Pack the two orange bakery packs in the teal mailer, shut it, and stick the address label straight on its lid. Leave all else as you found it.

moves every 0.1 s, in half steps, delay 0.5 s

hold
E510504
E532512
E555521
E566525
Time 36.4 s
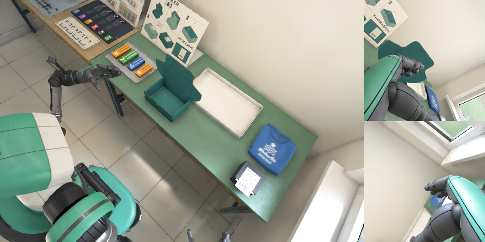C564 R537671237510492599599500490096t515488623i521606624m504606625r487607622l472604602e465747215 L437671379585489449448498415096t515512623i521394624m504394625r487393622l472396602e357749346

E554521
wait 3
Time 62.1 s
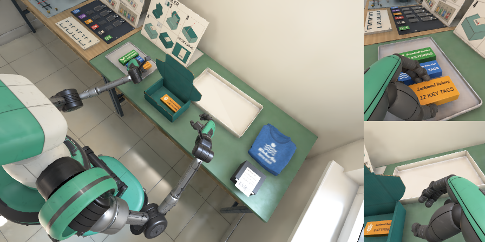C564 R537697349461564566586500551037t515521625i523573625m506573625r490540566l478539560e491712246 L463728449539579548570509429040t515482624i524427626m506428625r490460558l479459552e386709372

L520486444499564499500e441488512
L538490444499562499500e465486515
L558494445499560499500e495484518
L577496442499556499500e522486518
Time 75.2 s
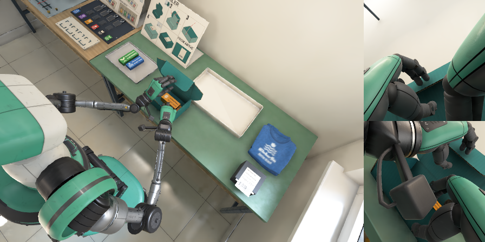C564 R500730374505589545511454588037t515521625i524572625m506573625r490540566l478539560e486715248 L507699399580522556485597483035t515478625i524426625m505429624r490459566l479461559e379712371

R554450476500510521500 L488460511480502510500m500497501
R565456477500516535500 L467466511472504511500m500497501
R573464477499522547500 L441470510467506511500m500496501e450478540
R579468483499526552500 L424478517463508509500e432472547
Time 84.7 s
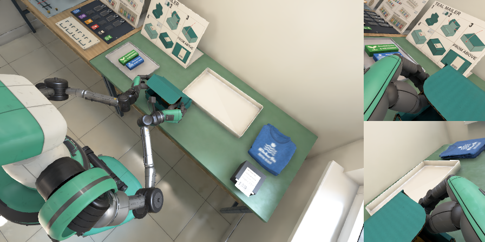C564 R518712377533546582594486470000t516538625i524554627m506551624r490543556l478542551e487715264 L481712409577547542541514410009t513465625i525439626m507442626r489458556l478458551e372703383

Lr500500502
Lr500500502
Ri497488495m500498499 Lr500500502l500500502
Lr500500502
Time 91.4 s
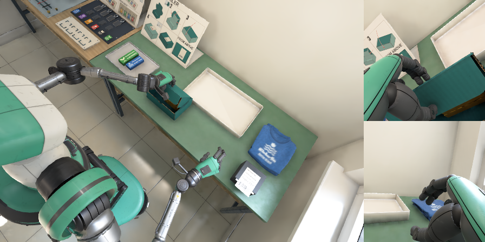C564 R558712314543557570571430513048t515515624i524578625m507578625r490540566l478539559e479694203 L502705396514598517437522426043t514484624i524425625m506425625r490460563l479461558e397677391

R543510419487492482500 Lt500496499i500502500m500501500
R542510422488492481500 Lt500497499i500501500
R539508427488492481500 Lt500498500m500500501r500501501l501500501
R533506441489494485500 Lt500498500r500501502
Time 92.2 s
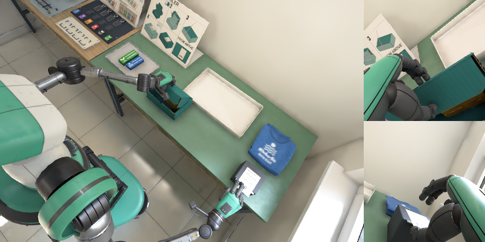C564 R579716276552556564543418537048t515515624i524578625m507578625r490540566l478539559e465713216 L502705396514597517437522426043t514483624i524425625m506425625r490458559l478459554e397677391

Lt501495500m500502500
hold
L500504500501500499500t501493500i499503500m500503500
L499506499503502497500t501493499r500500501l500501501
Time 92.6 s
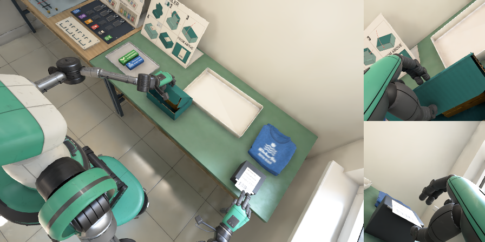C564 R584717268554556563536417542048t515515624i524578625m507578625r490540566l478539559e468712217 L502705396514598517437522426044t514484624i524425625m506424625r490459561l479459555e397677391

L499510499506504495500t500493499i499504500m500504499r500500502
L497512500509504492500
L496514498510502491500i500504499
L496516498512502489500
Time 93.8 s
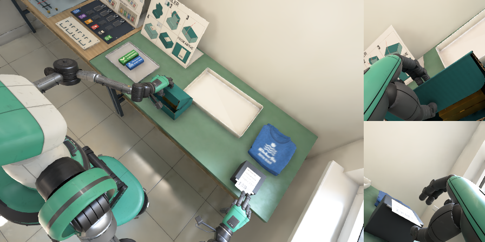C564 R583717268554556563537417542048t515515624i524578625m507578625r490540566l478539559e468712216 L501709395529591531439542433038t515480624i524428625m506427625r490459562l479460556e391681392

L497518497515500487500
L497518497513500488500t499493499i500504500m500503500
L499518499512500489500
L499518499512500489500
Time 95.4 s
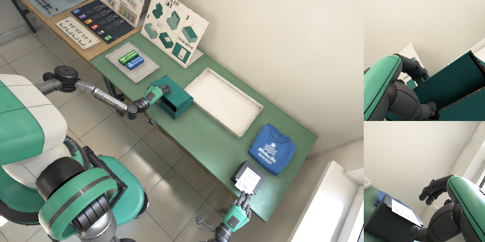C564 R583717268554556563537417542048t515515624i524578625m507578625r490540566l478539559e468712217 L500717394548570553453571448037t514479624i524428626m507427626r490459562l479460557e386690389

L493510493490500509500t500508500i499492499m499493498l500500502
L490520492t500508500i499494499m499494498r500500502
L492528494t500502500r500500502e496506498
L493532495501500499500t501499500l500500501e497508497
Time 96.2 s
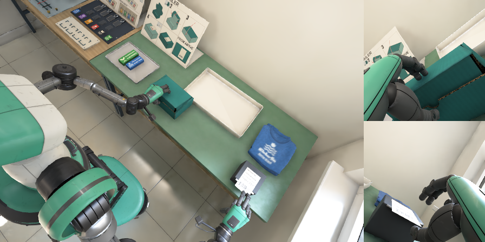C564 R583717268554556563537417542048t515515624i524578625m507578625r490540566l478539559e468712217 L497720391535586538442552437064t514492624i524413625m506412625r490459564l479461559e386688391

L499516499501500499500m500507500
L499514499500500500500i500505500m500507501
L500508500m500509501
L500492500500500500500i500506500m500510500
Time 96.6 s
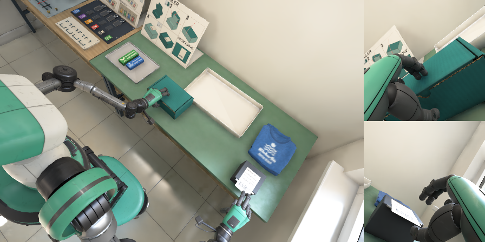C564 R583717268554556563537417542048t515515624i524578625m507578625r490540566l478539559e468712216 L496727390537584540443555439062t515490624i523414625m506412624r490460566l479461559e385691389

L499472501m500510500
L495454507495500497500m500508499e489480515
L489446518485502492500i500498500m500499500e476474521
L480448537471502489500m500495500e452472527
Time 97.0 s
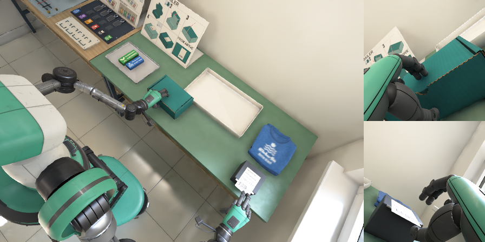C564 R583717268554556563537417542048t515515624i524578625m507578625r490540566l478539559e468712216 L496727390539582542444557440061t515490624i523414625m506412625r490460566l479461559e384692389

L472452555457504488500e433468528
L471458564450504486500e426466526
L475468568447504486500
L480484574447506486500
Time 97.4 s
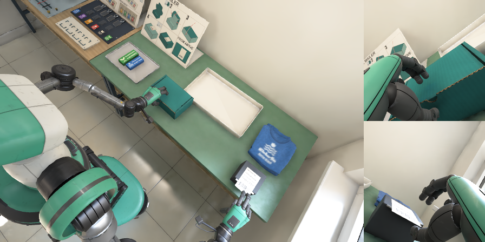C564 R584717268554556563537417542048t515515624i524578625m507578625r490540566l478539559e468712216 L495720391540583540445556438054t515490624i523420625m506422625r490460566l479461559e383690391

L485492578448506485500
L487498581448504485500
L490500579448502485500
L491500565458502486500
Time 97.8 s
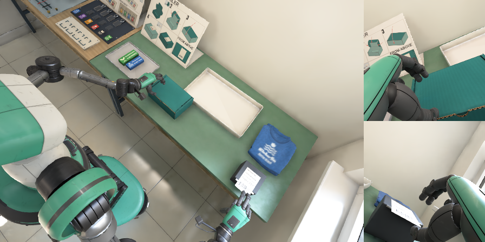C564 R583717268554556563537417542048t515515624i524578625m507578625r490540566l478539559e468712216 L489711403550587506448536423057t515489624i523417625m506417625r490460566l479461559e368682397

L493500546471502491500
L496500525485500495500e503490503
hold
hold
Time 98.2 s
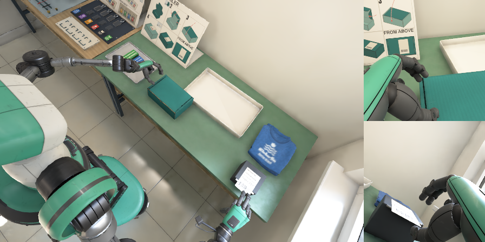C564 R583717268554556563537417542048t515515624i524578625m507578625r490540566l478539559e468712216 L487710417557579476447513416057t515489624i523417625m506417625r490460566l479461559e362678398

hold
hold
hold
R503506503501500499500t500505500i500495500m500495500 Lt500494500i500505500m500505500
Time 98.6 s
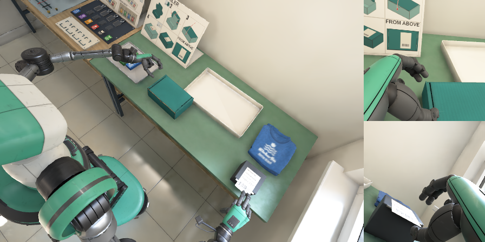C564 R584717268554556563537417542048t515515624i524578625m507578625r490540566l478539559e468712216 L486709425561569461446500416057t515489624i523417625m506417625r490460566l479461559e361676399

R505512509503500497500
R509520513504498496500t500505500i500495500m500495500 Li500505500m500505500
R512526516506498495500t500504500i500495500m500495500 Lt500496500i500504500m500505500
R513526518506500495500t500504500i500495500m500495500 Lt500496500i500504500m500505500
R515524519506500495500t500504500i500495500m500495500 Li500504500m500505500
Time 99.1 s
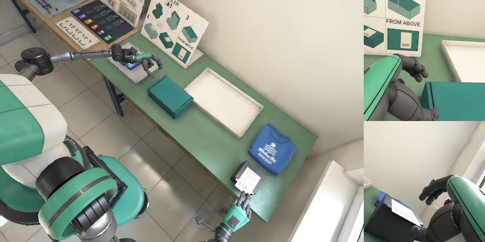C564 R584717268554556563536417542048t515515624i524578625m507578625r490540566l478539559e468712216 L486709425561569461446500416057t515489624i523417625m506417625r490460566l479461559e361675399

R515516519504500496500t500504500i500495500m500495500 Lt500496500i500504500m500505500
R515510519503500497500t500504500i500495500m500495500 Lt500496500i500504500m500505500
R515504519t500504500i500495500m500495500 Lt500496500i500504500m500505500
R515502516501500499500t499504500i500495500m500495500 Lt500496500i500503500m500505500
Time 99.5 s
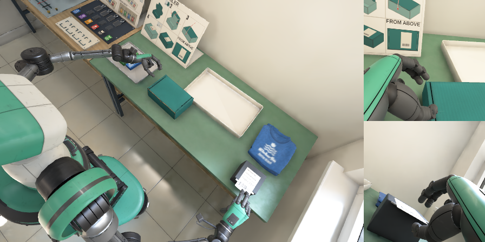C564 R586722272555551566533414539033t515522624i524570625m506570625r490540566l478539559e471715224 L486710425561569461446500416042t515482624i523424625m506425625r490460566l479461559e361675399

R509502510t499504500i500495500m500495500 Lt500496500i500503500m500505500
R505500506t500504500i500495500m500495500 Lt500496500i500503500m500505500
R503500503t500505500i500495500m500494500 Lt500496500i500503500m500505500
Rt500505500i500495500m500494500 Lt500496500i500503500m500505500
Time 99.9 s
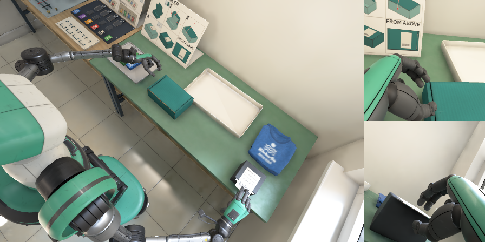C564 R589725276556548568531412536024t516526624i524565625m506565625r490540566l478539559e474716228 L486709425561569461446500416033t515478624i523429625m506430625r490460566l479461559e361675399

Rt500505500i499494500m500499500 Lt500496500i500503500m500505500
Rt500505500i499500500 Lt500496500i500503500m500505500
Rt500505500 Lt500496500i500503500m500505500
Rt500505500 Lt500496500i500503500m500505500
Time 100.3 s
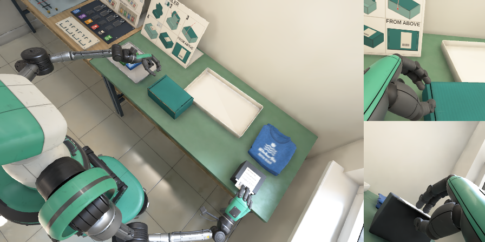C564 R591725278556547568530412536013t515531624i524559626m506559626r490540566l478539559e476716230 L486710425561569461446500416024t515474624i523433625m506437625r490460566l479461559e361675399

Rt500505500 Lt500495500i500504500m500505500
R500500500t500502499i500497499m500497499 Lt500495500m500504500
R500498500t501507497i499494498m499494498r500500498l501500499 Lt500495500i500504500m500503500
R501494501t501508496i499493498m499494497r500500497l501500497 Lt500495500i500504500
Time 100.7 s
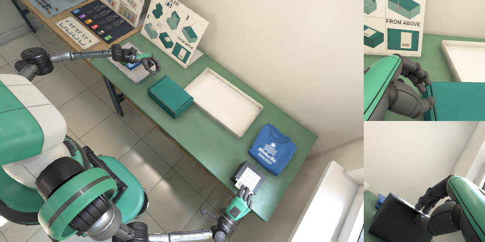C564 R591725278557547568530412536005t515538624i524557626m507557626r490540566l478539559e476716230 L486710425561569461446500416013t515468624i523437625m506444625r490460566l479461559e361675399

R501486501t501509497i499493498m499493497e500502503 Lt500495500i500504500
R501478501t501509497i499493498r500500497 Lt500496500i500504500
R503472503t501510497r500500497l500500498 Li500504500
R503466503t501511496i499494498m500494498l500500498 Li500504501
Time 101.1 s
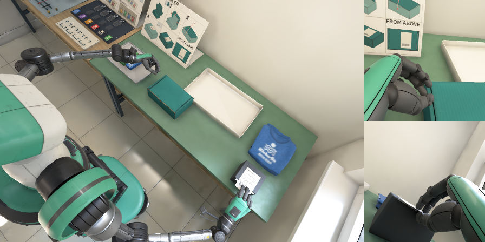C564 R591725278557547568530412536002t515540624i524557626m507557626r490540566l478539559e476716230 L486709425561569461446500416004t515463624i523441625m506449625r490460566l479461559e361675399

R503460503r500500497l500501498 Lt500497499i500500499m500502499
R503454503i498493497m500494497l501501498 Lt500492497i499502498m500504498r500500499l500500499
R504448504r500501497l500501498 Lt500488496i499504497m500505497r500500497l500500497
R505446506 Lt500495499i500501500m500502499l501500497
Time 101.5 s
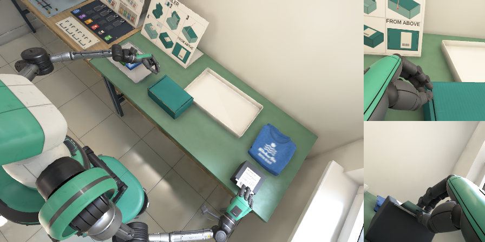C564 R592722278556547568530412536000t515543623i524554625m506554625r490540563l479539556e476716230 L486710425561569461446500416000t516459625i523445625m506449626r490460566l479461559e361675399

R504446507r500501498l500501498 Lt500496499r500500497
R504450507501500499500 Lr500500497l500499498
R501468504 Lr500499498
Rr499501499
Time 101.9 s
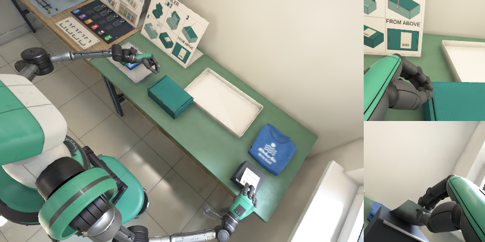C564 R592713279557547568531412536000t515543623i523554625m506554625r490540559l479540554e477714227 L486709425561569461446500416000t516457624i523447625m506449625r490460566l479461559e361675399

Lr500499499
hold
R500498503
R489488518
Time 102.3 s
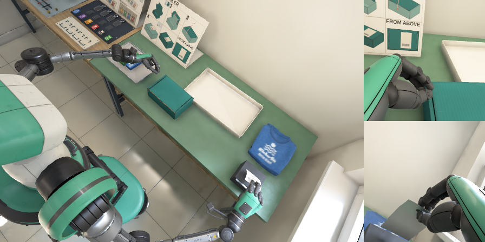C564 R593702281557547568530412536000t515543623i523554625m506554625r490541557l479541552e479711223 L486709425561569461446500416000t516456624i524446625m507449626r490460562l479460555e361675399

R475480536e486506494
R459486553e476510494
R447494567500502500500e469510493
R442498573e469508490 Lm499502499
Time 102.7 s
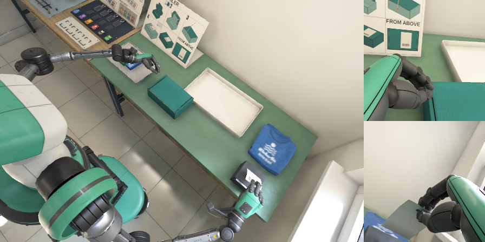C564 R593702281557547568530412536000t515543623i523554625m506554625r490542557l478542551e479711222 L486710425561569461446500416000t516456624i524446625m507449626r490459561l478459555e361675399

R441500575e477504489
R441500575500500500500t500511496r500501499l500500499e484498485
R441500575e494488478
R442500573500502500500e512472468 Lm500503499
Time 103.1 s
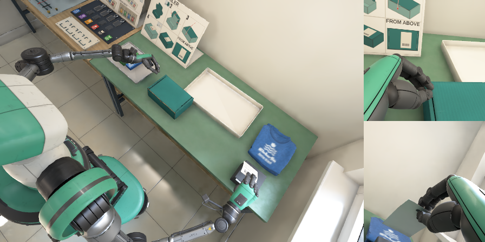C564 R587699290557547568530412536000t515543623i523554625m506554625r490542557l478542551e477712221 L486710425561569461446500416000t516456624i524446625m507449626r490459561l478460555e361676399

R442498576e536450459
R441498578e556440463
R441498575500500500500e558448483
R442504573e551468506
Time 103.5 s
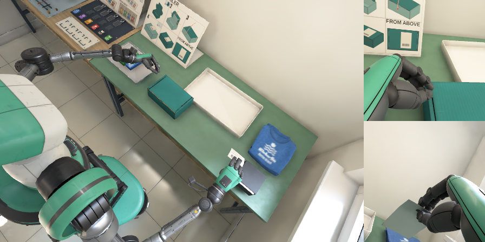C564 R572699308558547567531412535000t515543623i523554625m506554625r490543556l478542551e471711217 L486710425561569461446500416000t516456624i524446625m506449626r490459561l478460555e361675399

R441500575
R441502575499502501500
R441500575
R441500575
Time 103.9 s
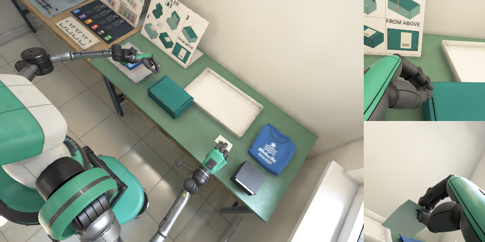C564 R559699324559547566531412535000t515543623i523554625m506554625r490543556l478542550e481700210 L486710425561569461446500416000t516456624i524446625m506449626r490459561l478460555e361676399

R439500573500502500500e507538561
R439502573e501540567
R441502575
R441500575500500500500
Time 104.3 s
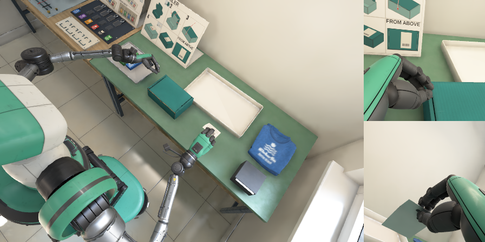C564 R548699338559547565532412535000t515543623i523554625m506554625r490543556l478542550e487700215 L486710425561569461446500416000t516456624i524446625m506449626r490459561l478460555e361675399

R439500573
R439500573499500501500e480530577
R441500575e479524578
R441500575500502500500e473522581
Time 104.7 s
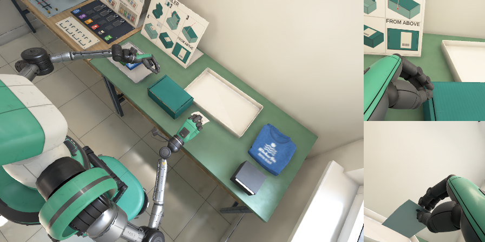C564 R534700354561547564532412534000t515543623i523554625m506554625r490543556l478542550e489708228 L486710425561569461446500416000t516456624i524446625m506449626r490459561l478460555e361676399

R439502573e469518579
R441502572e469512576
R445500568e469506571
R456500553e477502555
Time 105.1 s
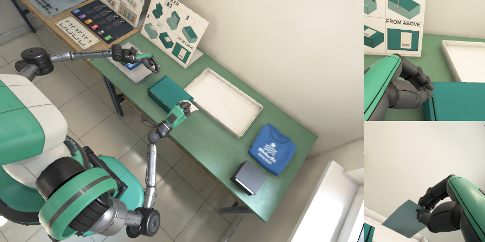C564 R520700372561547564533412534000t515543623i523554625m506554625r490543556l478542550e483717249 L486709425561569461446500416000t516456624i524446625m506449626r490459561l478460555e361675399

R470500535500500500500t499510496e494496538
R485500516e505494520
R496498504
hold
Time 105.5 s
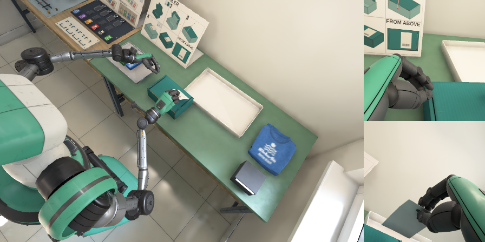C564 R509700386562547563533412533000t515543623i523554625m506554625r490543556l478542550e478720262 L486710425561569461446500416000t516456624i524446625m506449626r490459561l478460555e361675399

hold
R500504500
R500510500
R499518499500502500500 L504500496
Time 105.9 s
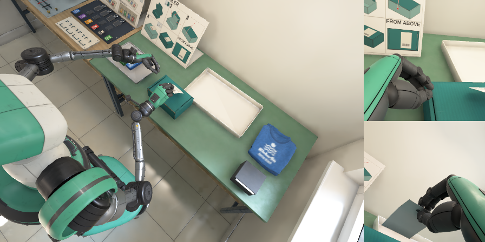C564 R503700393562546563533411533000t515543623i523554625m506554625r490543556l478542550e475720271 L486710425561569461446500416000t516456624i524446625m506449626r490459561l478460555e361675399

R497524497 L512500492500502500500
R497528497 L525504486501502501500
R497530497500502500500 L539504478501502501500
R497530497 L552506472501502501500
